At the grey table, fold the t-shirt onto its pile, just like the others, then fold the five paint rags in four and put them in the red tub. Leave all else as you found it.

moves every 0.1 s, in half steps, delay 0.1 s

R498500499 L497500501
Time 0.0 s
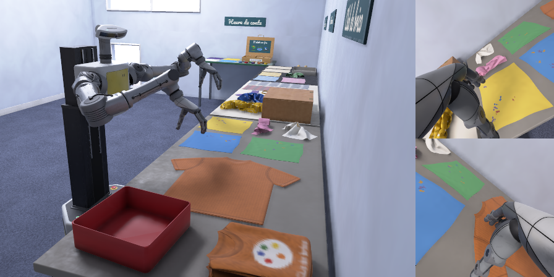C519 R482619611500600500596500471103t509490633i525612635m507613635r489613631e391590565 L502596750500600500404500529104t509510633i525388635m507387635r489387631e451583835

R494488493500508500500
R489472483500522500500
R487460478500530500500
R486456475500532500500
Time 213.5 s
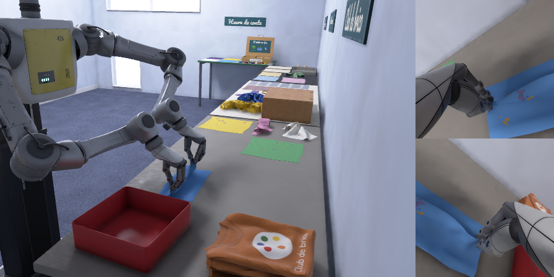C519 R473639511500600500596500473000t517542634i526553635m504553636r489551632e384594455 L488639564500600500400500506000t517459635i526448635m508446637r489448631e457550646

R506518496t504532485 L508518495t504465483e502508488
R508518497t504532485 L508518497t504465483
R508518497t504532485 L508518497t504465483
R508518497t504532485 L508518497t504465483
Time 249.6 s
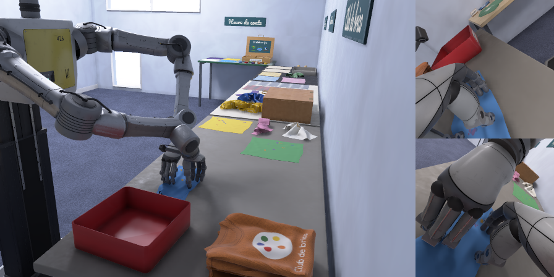C519 R487647534500600501531499595045t514520634i525581635m506582636r488582631e412568465 L465647541500600498532502595045t514480634i525419635m507419635r489418631e465535623

L497506501
R498508499t500502500i500498500m500498500r500498500 Lt500499500i500502500m500502500r500502500
Rt501505500i500495500m500495500r500495500 Lt501495500i500505500m500505500r500505500
Rm500495500r500495500 L498506499r500505500
Ri500495500m500495500r500495500 Li500505500m500505500r500505500
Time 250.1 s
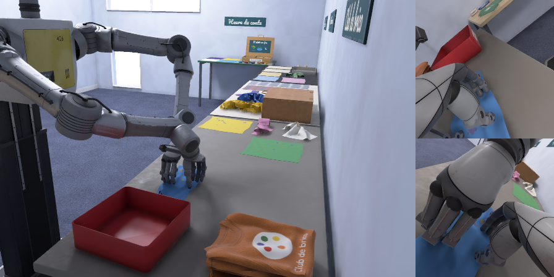C519 R487647534500600501532499595039t514522634i525578635m506578636r489578631e412568466 L465647541500600499532501595039t514478634i525423635m507423635r489422631e466535623

Rt501504500i500495500m500495500r500495500 Lt501496500i500505500m500505500r500505500
Rt501504500i500495500m500495500r500495500 Li500505500m500505500r500505500
Rt501504500i500495500m500495500r500495500 Lt501496500i500505500m500505500r500505500
Rt501505500i500495500m500494500r500495500 Lt501496500i500505500m500505500r500505500
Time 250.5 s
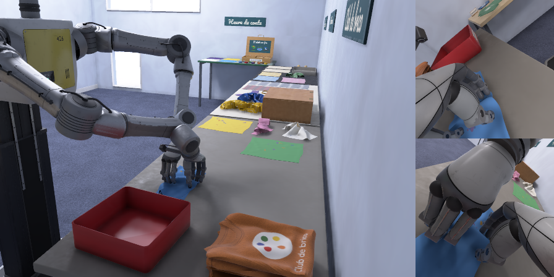C519 R487647534500600501532499595031t514525634i525572635m506572636r489572631e412568466 L465647541500600499532501595031t514476634i525429636m507428635r489429631e466534623

Ri500495500m500494500r500495500 Lt501495500i500505500m500505500r500505500
Rt501505500i500495500m500494500r500495500 Lt501495500i500505500m500505500r500505500
Rt501505500i500495500m500494500r500495500 Lt501495500i500505500m500505500r500505500
Rt501505500i500495500m500494500r500495500 Lt501495500i500506500m500505500r500505500
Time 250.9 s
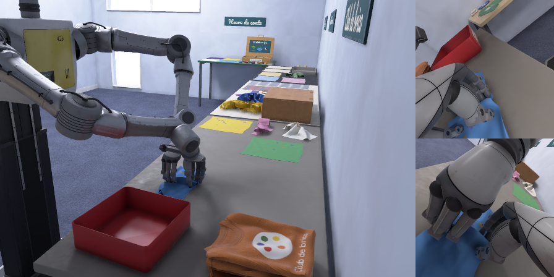C519 R487647534500600501532499595021t515528634i525567636m506565636r489566631e412568466 L465647541500600499532501595022t515473634i525434636m507434635r489434631e466534623

Rt501505500i500495500m500494500r500495500 Lt501495500i500506500m500505500r500505500
Rt501506500i500494500m500494500r500495500 Lt501494500i500506500m500505500r500505500
Rt501506500i500494500m500494500r500495500 Lt501494500i500506500m500505500r500505500
Rt501506500i500494500m500494500r500495500 Lt501494500i500506499m500505500r500505500
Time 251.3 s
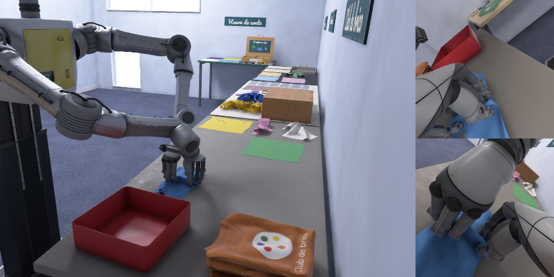C519 R487647534500600501532499595009t516533634i525560636m506557636r489559632e412568466 L465647541500600499532501595011t516468634i525442636m507440635r489441632e466535623

Rt501506500i500493499m500494499r500494500 Lt501494500i500507499m500505500r500506500
Rt500502500i500493499r500494500 Lt501493500m500505500r500506500
Rt502516496i498491497m499494497 Lt500498499m500505500
Rt503528490i496485494m499490495 Lt501490497i499503499m500503499
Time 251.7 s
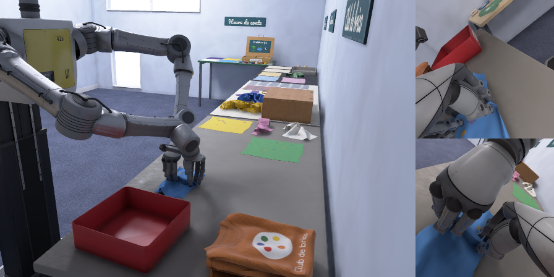C519 R487647534500600501532499595005t516534635i526555636m507555637r489552632e412568466 L465647541500600499532501595003t516465635i525447635m507445636r489447632e466534623

Rt505538484i495481491m499487493 Lt503477493i497510496m499506497
Rt504536484 Lt504466487i495516493m499508495
Rt504535485 Lt504464485i495518492m499509495
Rt504535485 Lt505464484i494518491m499510495
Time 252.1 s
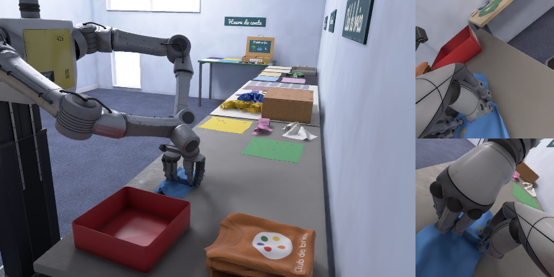C519 R487647534500600501532499595000t516537635i524554636m505553636r489551632e412568466 L465647541500600499532501595000t516463635i526448635m506446635r489448632e466535623

Rt504535485 L496508500t505464484
R497510501t504535485 L496508499t505464484i494518491
Rt504535485 Lt505464484
Rt504535485 Lt504464484
